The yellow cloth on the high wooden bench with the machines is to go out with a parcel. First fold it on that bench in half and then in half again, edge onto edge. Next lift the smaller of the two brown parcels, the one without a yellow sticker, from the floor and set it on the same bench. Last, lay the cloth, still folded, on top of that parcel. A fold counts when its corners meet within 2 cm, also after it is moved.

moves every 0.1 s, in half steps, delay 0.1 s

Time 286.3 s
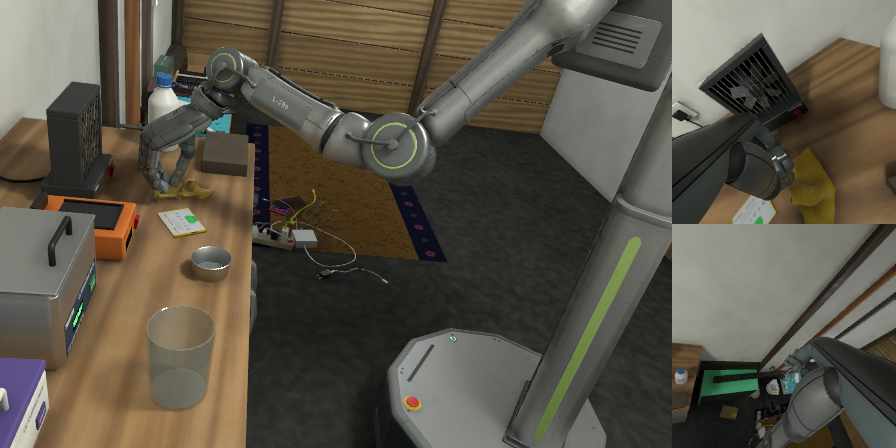C529 R513408618500600500413500550114t518487647i525624648m505625649r485625645l467623622e591419608 L442631500505600501597495524000t519452647i525436649m505434649r485433645l468430630e541583464

L500514502
L502514502
L502508502
hold
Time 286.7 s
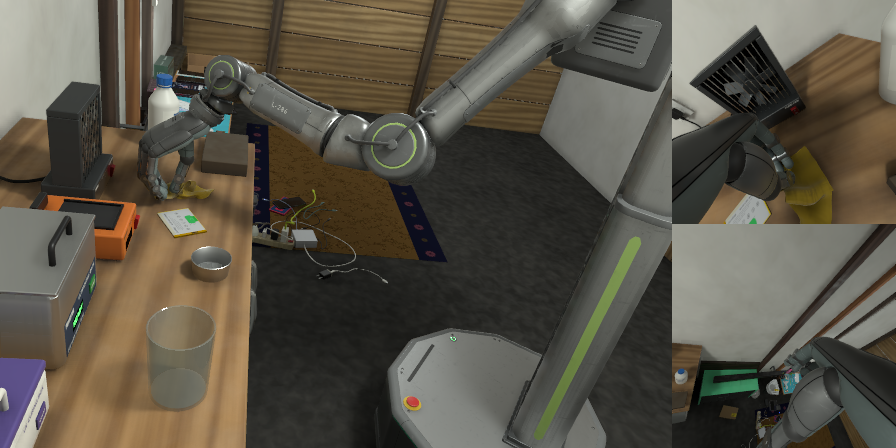C529 R513408618500600500413500550114t518487647i525624648m505625649r485625645l467623622e591419608 L442635501505600501597495524002t518454648i525434649m504434649r485433645l468430630e542583465

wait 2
L502498500
L502502500
L504504500
L504506500
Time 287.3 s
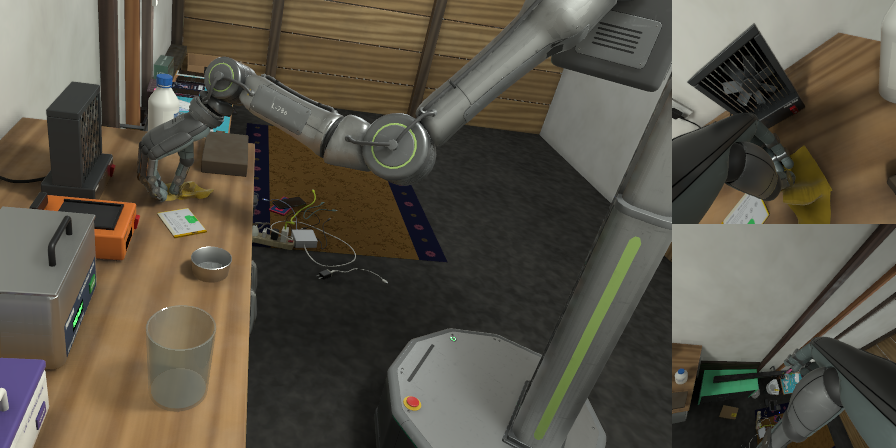C529 R513408618500600500413500550114t518487647i525624648m505625649r485625645l467623622e591419608 L442635501505600501597495524002t518454648i525434648m504434649r485433645l468430630e542583465

L504508500i501499501
Lm501499501
hold
hold
L506506502t500503500i500495501m500496501r500497500l499498500
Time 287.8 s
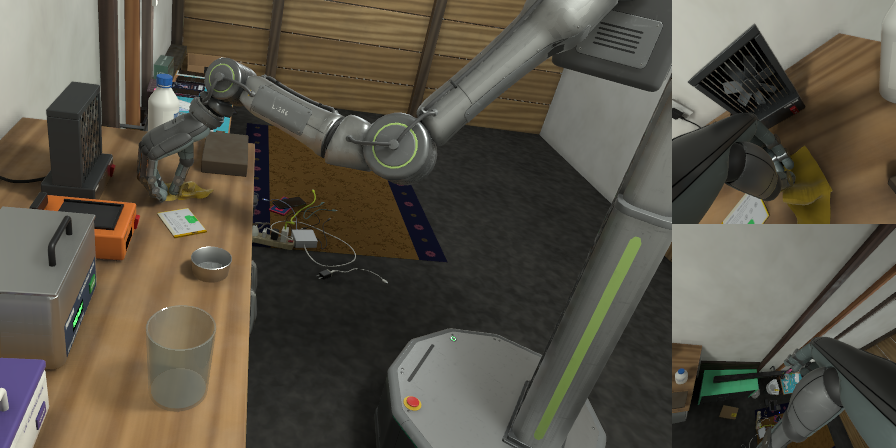C529 R513408618500600500413500550114t518487647i525624648m505625649r485625645l467623622e591419608 L442635500504600501597495524002t518455648i525436649m505435649r485433645l468430630e542583466

L510506502500498498500t500508500i500490501m500491501r500494500l499494500
L512506504t500513500i500484501m500486501r500491500l500492500
L514506504t500516500i500480501m500482501r500490500l500490500
L512504504500500498500t500519500i500477501m500480501r500489500l500489500
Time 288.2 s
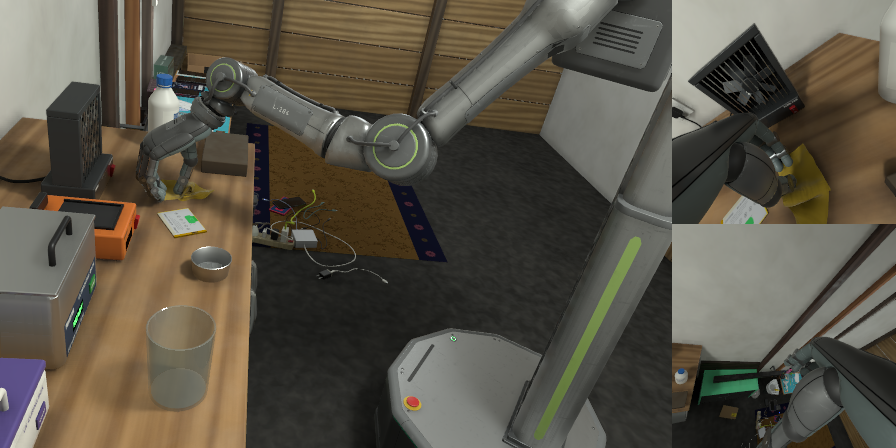C529 R513409618500600500413500550114t518487647i525624648m505625649r485625645l467623622e591419608 L443635501505600502597495525017t518463647i525428648m505427648r485426645l467423630e542584466

L512506504t501519499i500476500m500479500r500489500l500489500
L512506504t501524500i500475500m500479500r500489500l500489500
L512506504t500524499i500476499m500480499r500489500l500489500
L514506504t500524499i500477499m499481500r500489500l500491500
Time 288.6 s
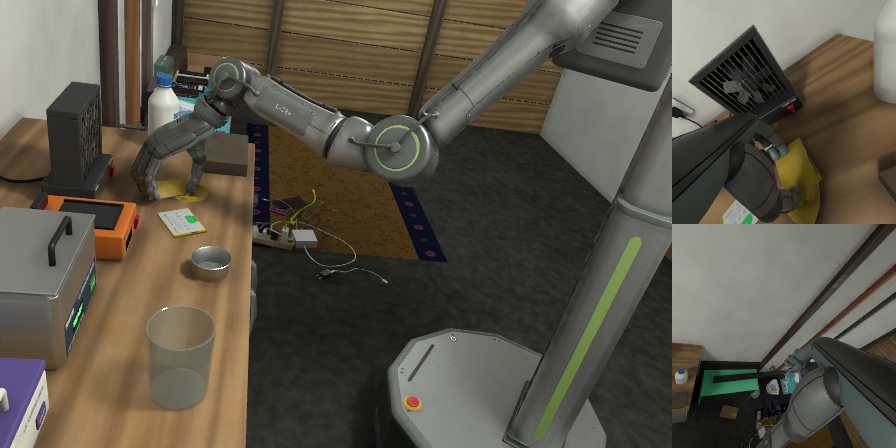C529 R513408618500600500413500550114t518487647i525624648m505625649r485625645l467623622e591419608 L444635502505600502597495525061t519483647i525404648m505404648r485412645l467409630e543584466

L512506502t499507500i500481498m499484499r500489500l500490500
L512506502t499500501i500485498m499486499r500489500l500489500
L512506502t499499502i500488499m500486500r500489500
L512506502t500504501i500499501m500487500r500489500l500493498
